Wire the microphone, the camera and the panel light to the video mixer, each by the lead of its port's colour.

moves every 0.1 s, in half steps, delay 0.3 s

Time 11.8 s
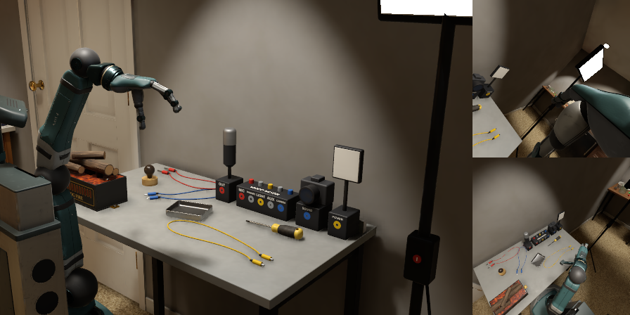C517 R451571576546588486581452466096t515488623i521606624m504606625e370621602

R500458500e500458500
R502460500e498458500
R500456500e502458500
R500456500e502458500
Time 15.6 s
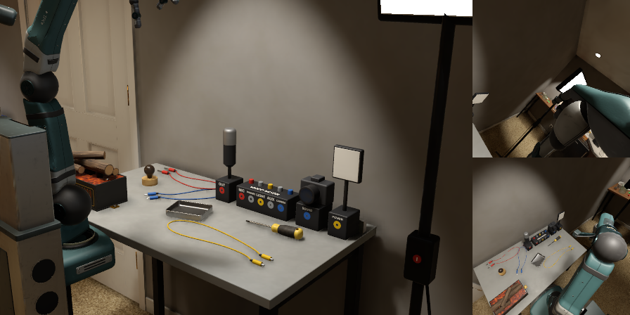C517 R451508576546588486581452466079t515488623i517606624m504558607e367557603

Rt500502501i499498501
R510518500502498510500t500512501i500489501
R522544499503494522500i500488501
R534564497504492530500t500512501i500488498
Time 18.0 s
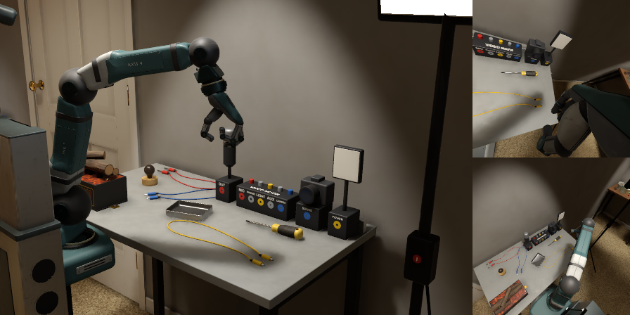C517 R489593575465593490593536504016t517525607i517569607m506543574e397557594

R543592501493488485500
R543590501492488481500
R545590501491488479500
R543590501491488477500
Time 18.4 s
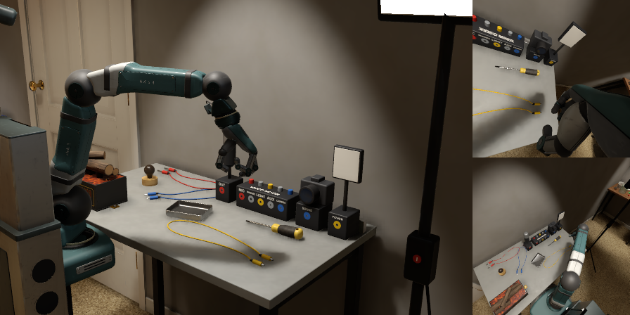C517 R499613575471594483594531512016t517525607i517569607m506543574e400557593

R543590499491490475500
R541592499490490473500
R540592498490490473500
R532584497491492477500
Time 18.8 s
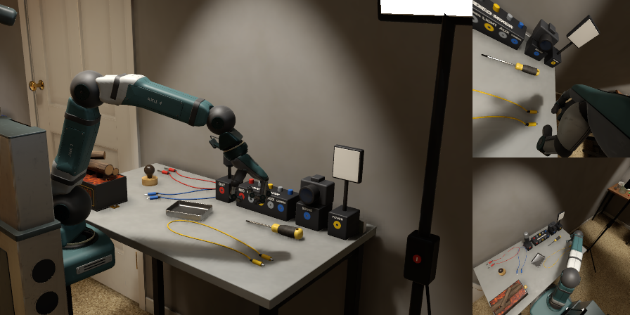C517 R509633574486596475596519519016t517525607i517569607m506543574e404558593

R524570497492494483500
R514552497496498489500
R505534497
R502518498
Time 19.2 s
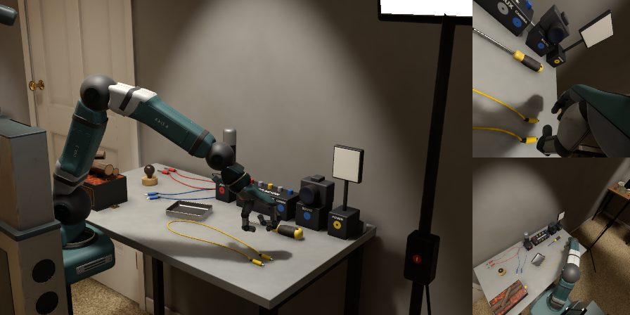C517 R518653573504595469597504525016t517525607i517569607m506543574e411560592

hold
hold
hold
hold
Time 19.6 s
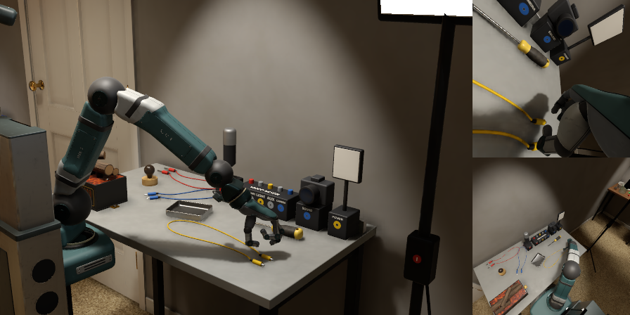C517 R520661573509594467597500526016t517525607i517569607m506543574e415562591

R501516496
R502530491
R502536491500502502500
R501532494
R501522496
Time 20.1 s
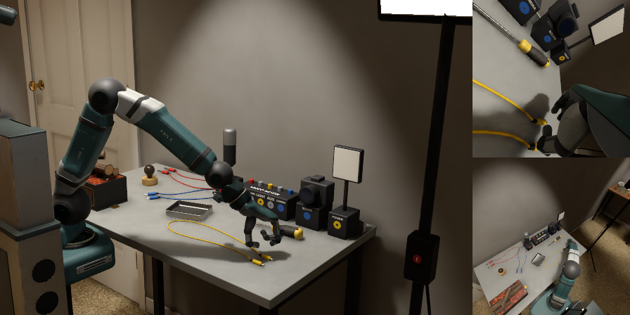C517 R520662572509594467597500525016t517525607i517569607m506543574e416562591

R502516498
hold
hold
Rt500505500i500496501
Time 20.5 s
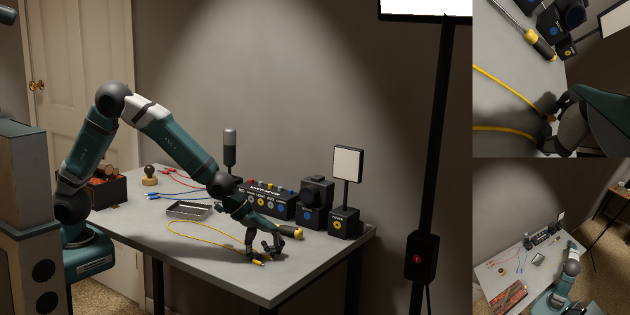C517 R520669571508594467597501525016t517525607i517569607m506543574e420564590

hold
Rt501504500i501495501
Rt501503500i501495500
hold
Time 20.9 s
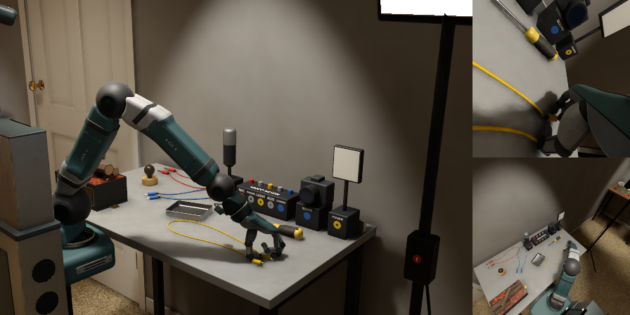C517 R520670571508594467597500525015t517526607i517568607m506543574e421565590

hold
hold
Rt500501498i500497498m500500499
Rt501505497i501494497m500500497
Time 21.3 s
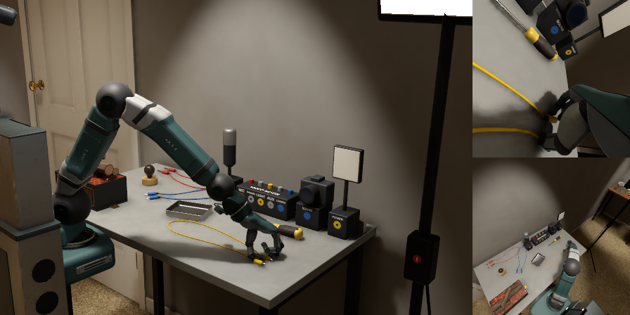C517 R520670571508594467597500525007t517530607i518562608m506543574e421565590

Rt501507496i501492496
R500500500500498498500t501504499i501495499m500500497
R500500500493492497500t500500501i500499501m500500497
R500500500487484495500m500500497
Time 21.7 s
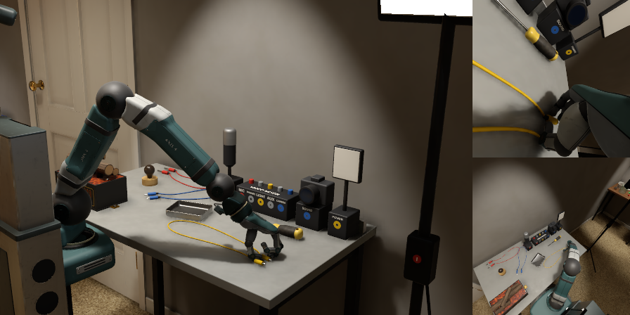C517 R520670571508594467597501525004t517532605i518559606m506543573e421565590

R500500500482482494500m500500497
R500500500483482496500t500501500i500499500m500501498
R500500500489490496500m500501500
hold
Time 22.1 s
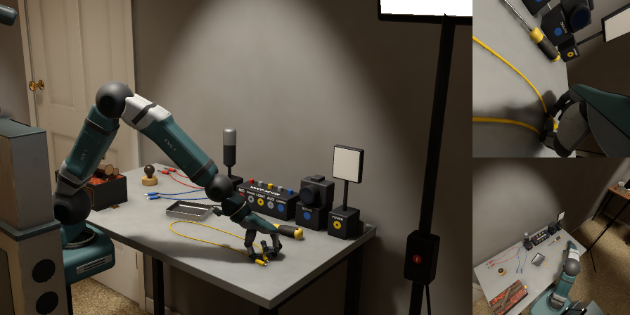C517 R520670571512592463595500530002t518533605i519557607m506543569e420564590

R500500500500500500500
Ri500499500m500500502
Rt500502499i500497499m500500501
Rt500503499m500500499
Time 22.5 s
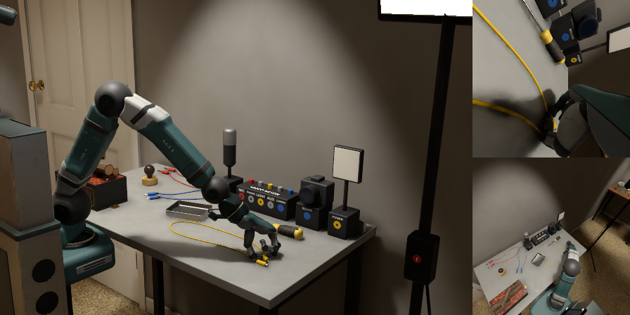C517 R520669571518588457593500538002t518534606i519558607m506544567e420564591

Ri501496499m500500497
hold
Rt500503499m500500497
R500502500i500496498
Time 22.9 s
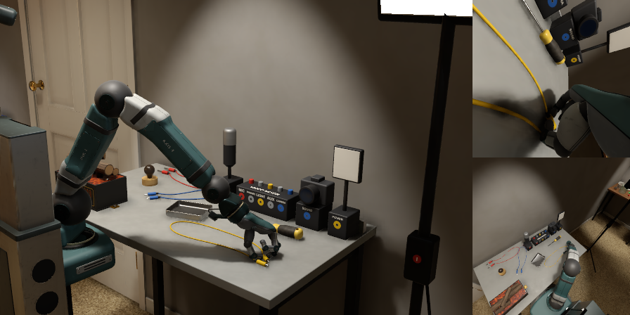C517 R520669571518588457593500538001t518534606i518557607m506544568e420564591

Rt500504499i500495498m500501498
R500492500498498500500t500507497i501493496
R500474500497496503500t501508496i502492496
R501458504491490504500t501507497m500500499
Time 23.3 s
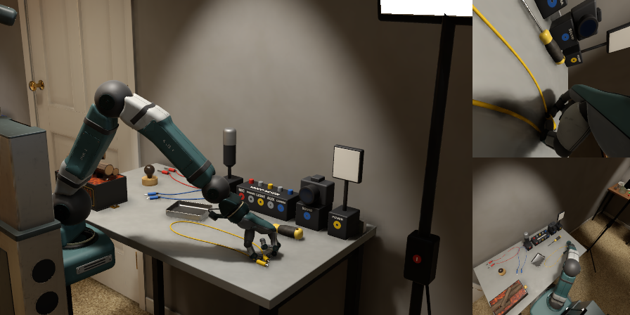C517 R520669571518588457593500538001t518534606i519557608m506544564e420564591

R499448513485480507500t500504498i501495498
R498448521482474510500
R495450526480470512500
R494454530480470512500
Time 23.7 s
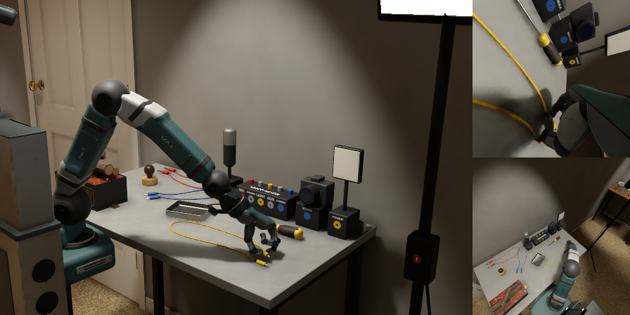C517 R520665571518587455591503541001t518534606i519557608m506545563e417563591

R493458534482470510500
R494464538484470510500
R492470541484468510500
R491476543484468510500
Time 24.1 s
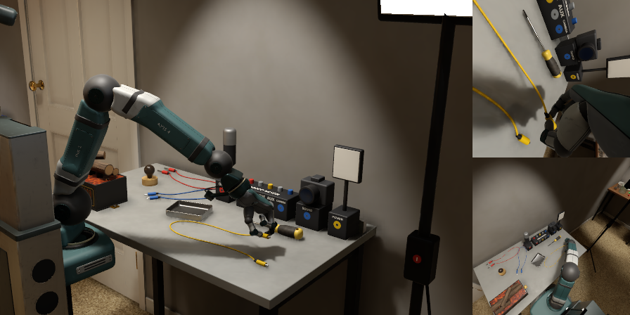C517 R520654576522582447579517558001t518534606i519557608m506545563e411560594

R491480545483468508500
R492486547485468507500
R492488549485468507500
R492490549485468507500
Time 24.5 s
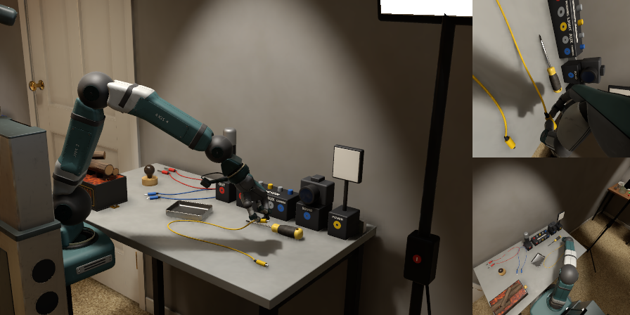C517 R518647584530576442562530572001t518534606i519557608m506545563e407559596

R490494549485466507500
R490498549485466507500
R490500549485468505500
R490500549487468505500
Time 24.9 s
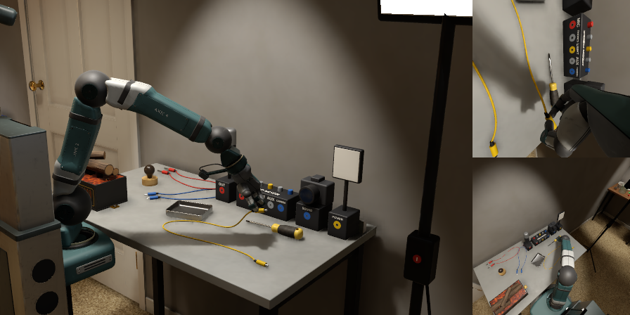C517 R517644594540571442542542580001t518534606i519557608m506545563e405558598

R488502550487466505500
R488504550485466505500
R490504549487466505500
R490506549487466505500
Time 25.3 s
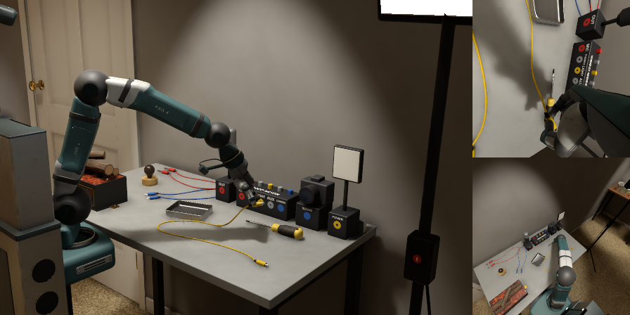C517 R515643604551566446519553583001t518534606i519557608m506545563e404558599

R490510547487466505500
R490514547487466505500
R490516547487466505500
R489520545487466505500i501494496
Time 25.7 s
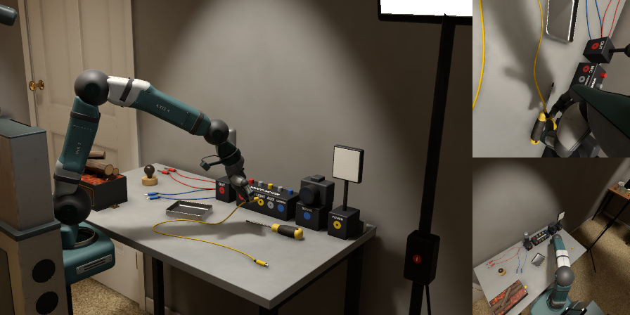C517 R513644614562563453496562578001t518534606i519557608m506545563e404558601

R489524543486466503500
R491530543488466503500t501505498
R492534541489466504500t500504498
R496534540487466505500i501495497
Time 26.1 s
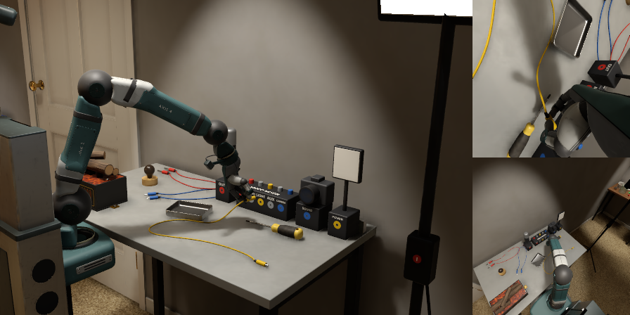C517 R511647624571561464475569568001t518534606i519557608m506545563e406559603

R500534539488466503500t500505498
R506530540490470502500
R514524538495480503500t500504498
R515516532498488500500
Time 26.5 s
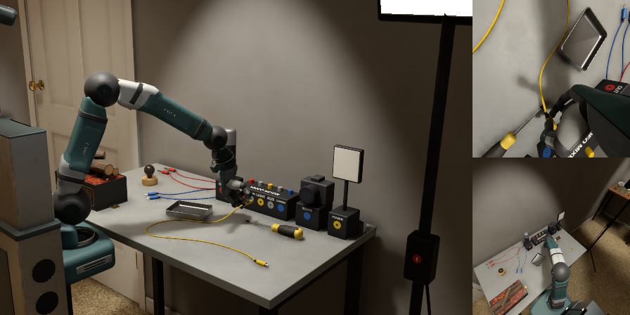C517 R510654633577560477458574552001t518534606i519557608m506545563e409560606

R513508522500494500500
R506502511
R503500505
hold
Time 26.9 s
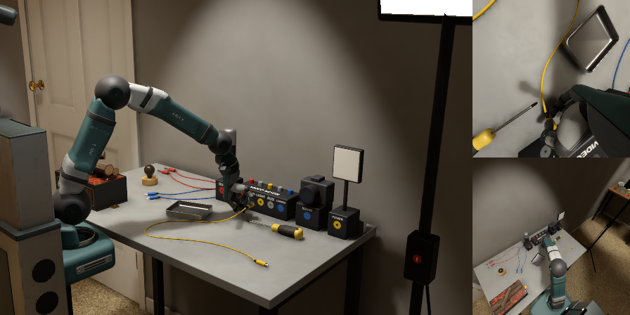C517 R512660641579560486449576541001t518534606i519557608m506545563e415563610

hold
hold
hold
R504500507501502504500
R507500515501506506500
